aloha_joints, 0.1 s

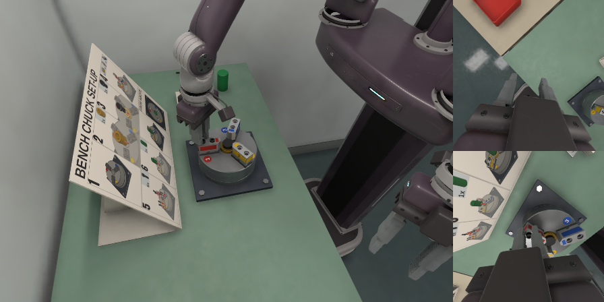R joints -15 45 27 71 1 37 69, 511 -67 128, 0 1 -100, -82 -57 0, 16. L joints 30 2 33 128 -14 -3 13, 336 348 229, 31 17 -94, 49 -87 1, 48. Torso joints 813. Base. Camera 633 372 624, -26 -58 -77, -93 37 4
[0.529, 0.028, 0.570, 2.229, -0.236, -0.044, 0.223, 0.51, -0.259, 0.779, 0.466, 1.246, 0.014, 0.647, 1.210, 0.17, 0.813, 0.000, 0.000, 0.000]

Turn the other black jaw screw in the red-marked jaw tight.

[0.529, 0.029, 0.569, 2.228, -0.236, -0.044, 0.223, 0.51, -0.270, 0.795, 0.454, 1.224, -0.001, 0.667, 0.735, 0.29, 0.813, 0.000, 0.000, 0.000]
